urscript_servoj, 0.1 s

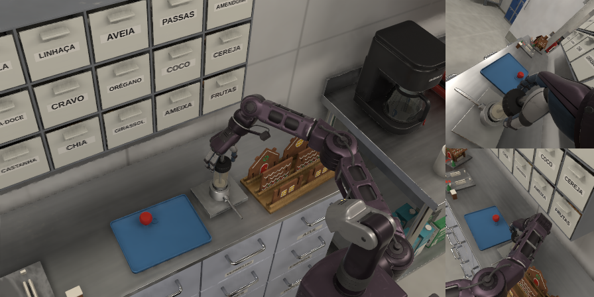R joints 97 25 -94 54 128 -74 -63, 594 -67 163, 0 1 -100, 4 100 1, 62, tips 13 2 105, 20 76 105, 5 76 105, -8 34 55, -18 33 50. Torso joints 704. Base. Camera -207 556 1322, 54 -42 -73, -56 -83 6
servoj([1.6847, 0.4339, -1.6404, 0.9439, 2.2384, -1.2854, -1.0948])
rq_move(60)
set_thumb([0.013, 0.002, 0.105])
set_index([0.020, 0.076, 0.105])
set_middle([0.005, 0.076, 0.105])
set_ring([-0.008, 0.034, 0.055])
set_little([-0.018, 0.033, 0.050])
set_torso([0.704])
set_base([0.000, 0.000, 0.0000])

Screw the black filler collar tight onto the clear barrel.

servoj([1.6876, 0.4317, -1.6441, 0.9446, 2.2346, -1.2826, -1.0870])
rq_move(85)
set_thumb([0.013, 0.006, 0.105])
set_index([0.020, 0.071, 0.105])
set_middle([0.005, 0.071, 0.105])
set_little([-0.018, 0.033, 0.049])
set_base([0.000, 0.000, 0.0002])
